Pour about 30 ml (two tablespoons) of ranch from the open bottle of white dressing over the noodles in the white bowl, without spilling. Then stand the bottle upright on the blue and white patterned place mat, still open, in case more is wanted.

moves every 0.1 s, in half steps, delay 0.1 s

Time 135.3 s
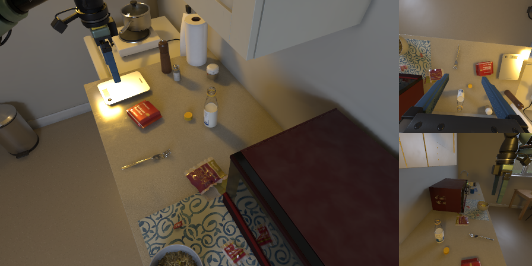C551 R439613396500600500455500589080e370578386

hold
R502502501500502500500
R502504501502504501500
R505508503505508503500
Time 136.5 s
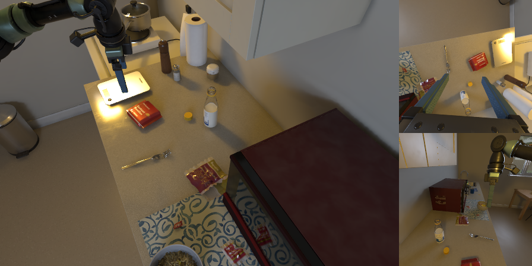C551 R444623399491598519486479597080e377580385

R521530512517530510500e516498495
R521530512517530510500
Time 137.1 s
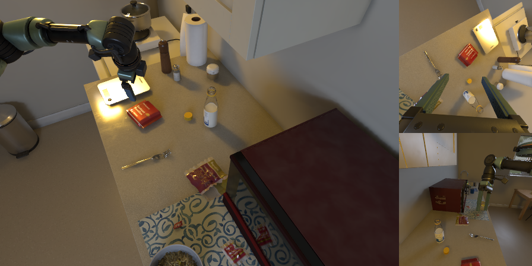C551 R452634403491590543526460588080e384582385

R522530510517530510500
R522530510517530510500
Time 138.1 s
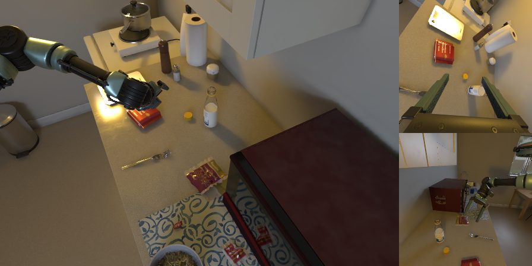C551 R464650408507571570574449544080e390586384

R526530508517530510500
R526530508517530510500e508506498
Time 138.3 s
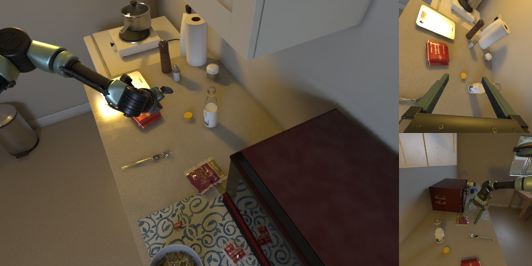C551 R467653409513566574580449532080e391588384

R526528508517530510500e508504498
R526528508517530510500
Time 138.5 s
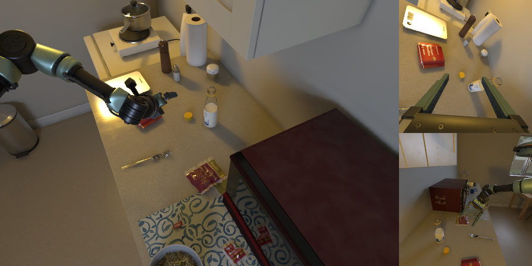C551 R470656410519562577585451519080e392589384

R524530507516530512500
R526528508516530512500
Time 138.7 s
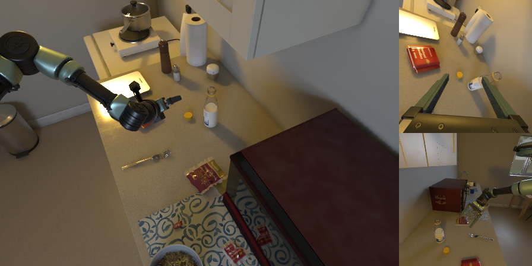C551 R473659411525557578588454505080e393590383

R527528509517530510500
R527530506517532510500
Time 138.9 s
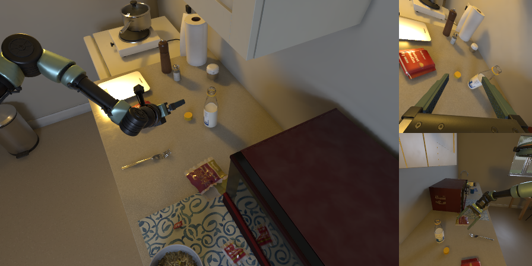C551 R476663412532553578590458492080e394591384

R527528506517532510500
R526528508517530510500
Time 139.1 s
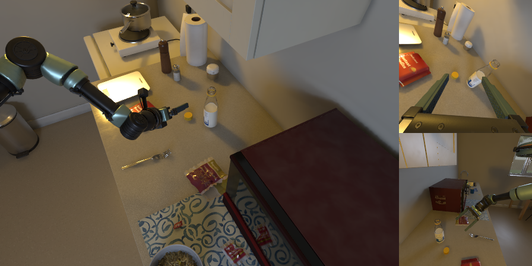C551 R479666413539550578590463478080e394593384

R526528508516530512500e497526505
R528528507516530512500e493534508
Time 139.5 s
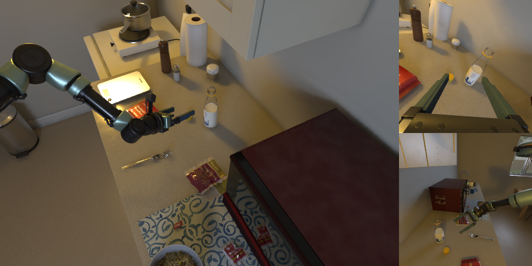C551 R485672414553544573585475454080e394598385

R527526509517530510500e483538509
R527524509516530509500
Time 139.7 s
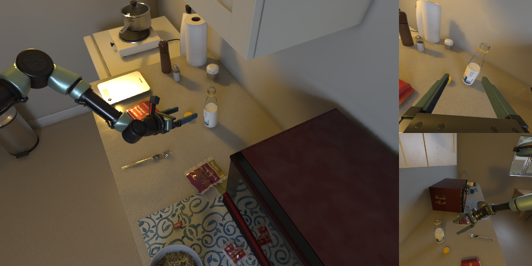C551 R488675415559541569580482442080e392603386

R527522509516528509500
R525518509513524510500e484532505
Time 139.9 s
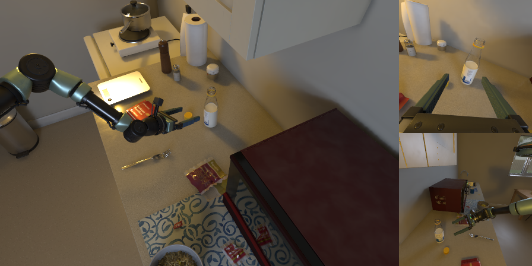C551 R491678416566539565573489433080e391606386

R520512509509520508500
R511508509507514504500
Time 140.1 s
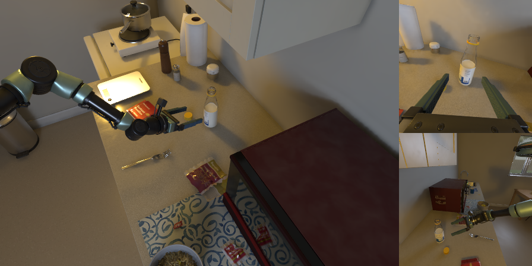C551 R494681418571538559565496424080e389611387

R510504503505508503500
R506502501502504501500
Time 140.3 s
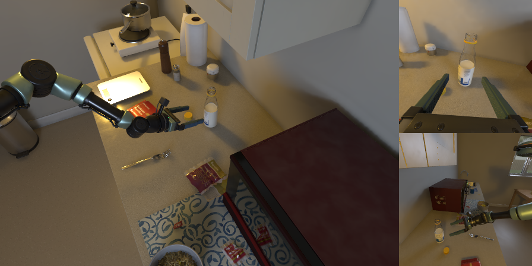C551 R495681418573538557562499422080e389611387

hold
hold
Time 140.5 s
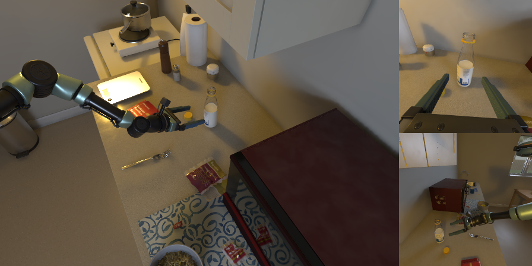C551 R496682418573538556561500421080e390611386

hold
hold
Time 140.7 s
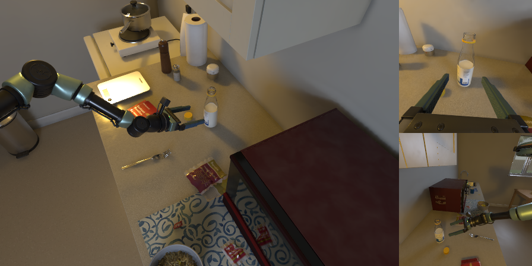C551 R496682418574538556561500421080e390611387

R505502503
R509504508
R518508513e512522495
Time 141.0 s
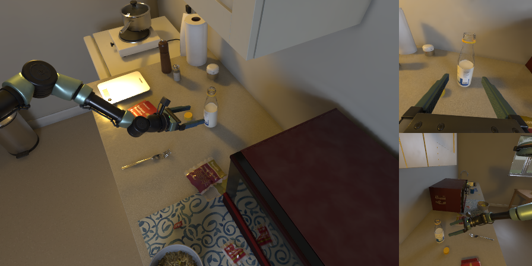C551 R496682419573538556561500421080e390612386

R528514520e514536492
R539520529e528538483
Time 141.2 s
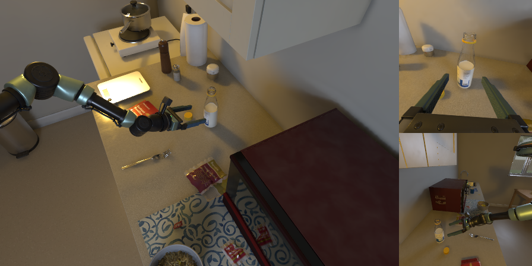C551 R498683420573538556561500421080e391614386

R547522535503500499500
R550524537
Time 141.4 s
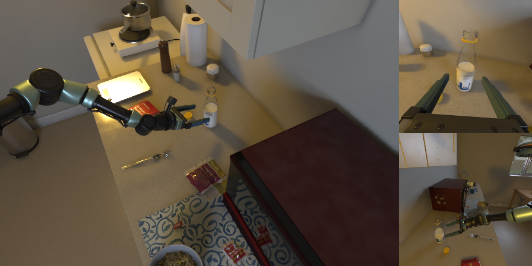C551 R503685423573538556561500421080e394618384

R548524536
R542520531
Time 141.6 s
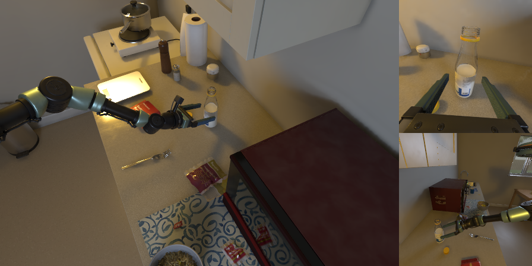C551 R508687428573537557561500421080e399622380

R533516523
R521512516
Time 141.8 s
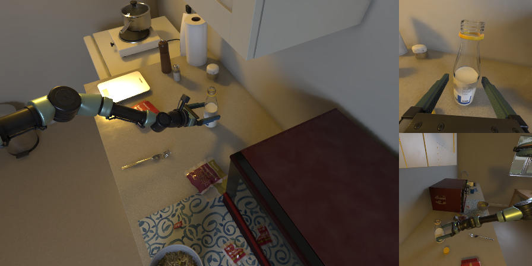C551 R513690431574537557561500421080e405627376

R511506509
R505502503
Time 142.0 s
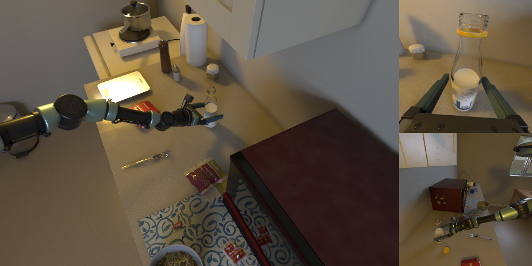C551 R515691433573537557561500421080e409630372

hold
hold
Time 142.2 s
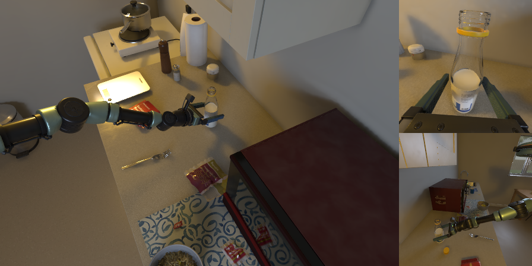C551 R516691434573537557561500421080e410631370

R500500500500500500465
hold
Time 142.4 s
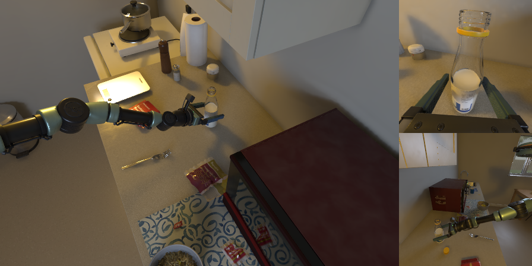C551 R516692434574537557561500421080e410631370

hold
hold
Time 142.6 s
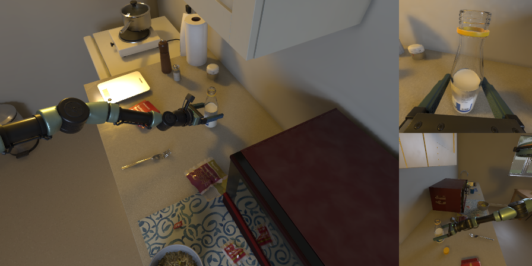C551 R516691434574537557561500421059e410631370

hold
hold
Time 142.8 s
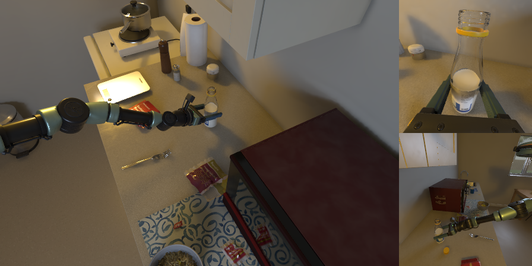C551 R516691434573537557561500421056e410631370

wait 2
R501492498500502500500
R501482494500504500500
R501466487500506500500
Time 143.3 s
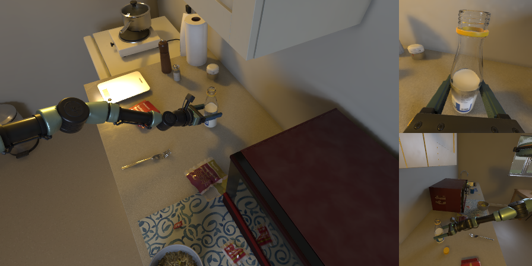C551 R516691433574537556560500420056e409629372

R500456472500508500500
R495450447500512500500
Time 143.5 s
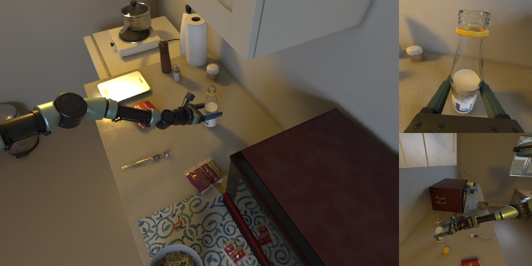C551 R516688432575537555559500419056e407627374

R491450426500516500500
R489452413500518500500
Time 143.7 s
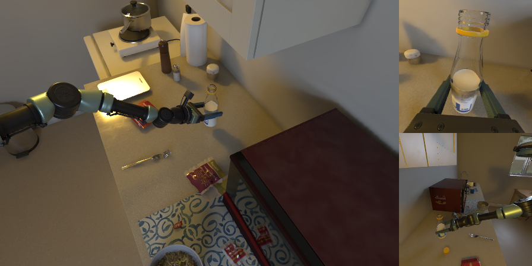C551 R516683426577537551555500417056e404621378

R488456404503520499500
R484460399506520501500
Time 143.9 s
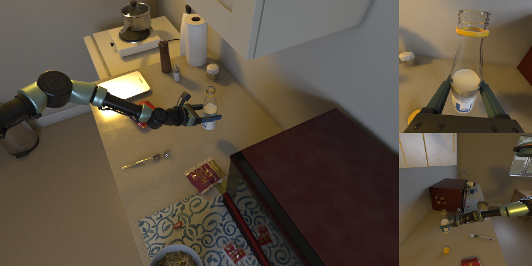C551 R515678417580538546550500413056e399614382

R482464398508520502500
R482472398511520504500
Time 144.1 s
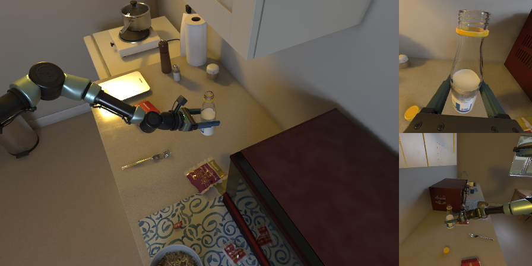C551 R513674406583537541543503410056e396610384

R483476396515520506500e504460497
R482482393518520505500e514464492
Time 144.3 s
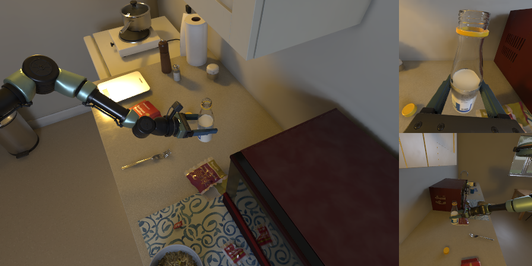C551 R510671395586537536536507407056e395605385

R483488392522522506500e521468487
R483492392525522505500
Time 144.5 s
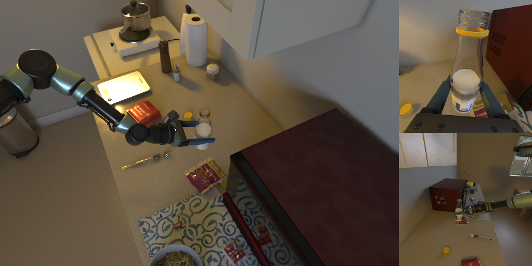C551 R508669383587537532529514405056e396601384

R484494394525520505500
R485496393526520503500
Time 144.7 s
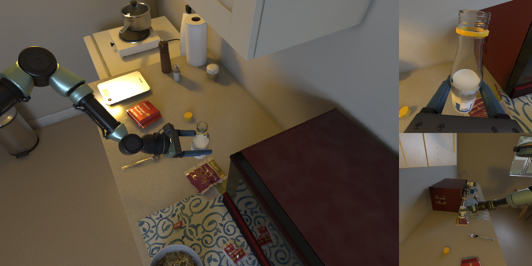C551 R506668371589536528520524405056e398598382

R483498392528520504500
R481500391527520501500
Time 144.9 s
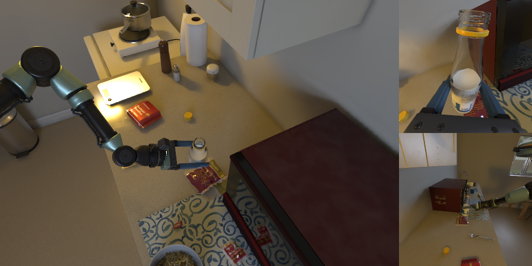C551 R504668360590535525513534407056e402597380

R481502395527520501500e537522475
R481502395527520501500e534528476
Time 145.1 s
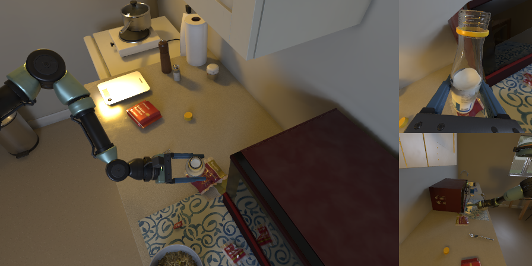C551 R502668347592533522506544410056e407597377

R481502395526520499500e547516462
R481504400524520498500e549514454
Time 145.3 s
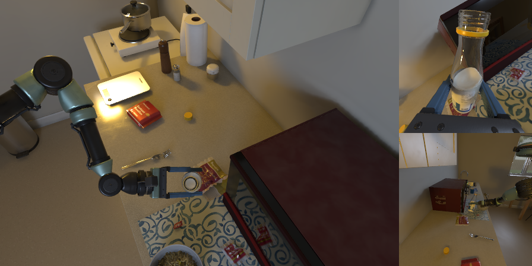C551 R500669336593532518499553415056e411600374

R483504408522518498500
R488502424519514499500
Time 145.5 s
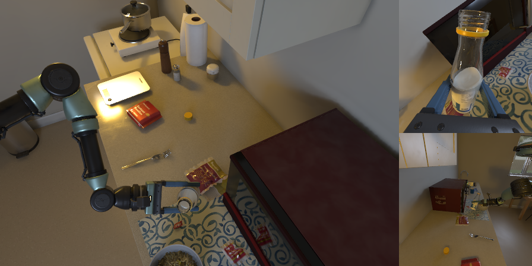C551 R498670322595529513491563422056e419602366

R491498442515510497500
R492500461510508499500
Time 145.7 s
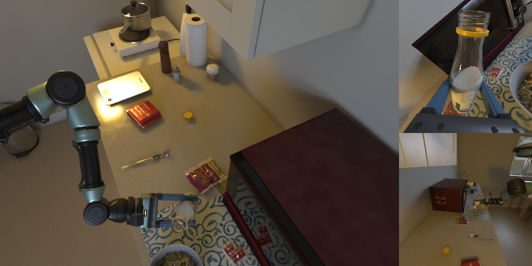C551 R497669316595528511489567426056e421603364

R495500476505504498500
R497500489503502499500
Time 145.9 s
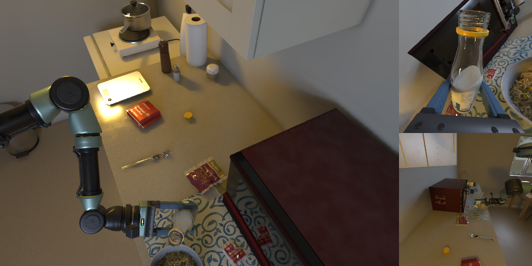C551 R496670310596527509487570430056e424604361

hold
hold
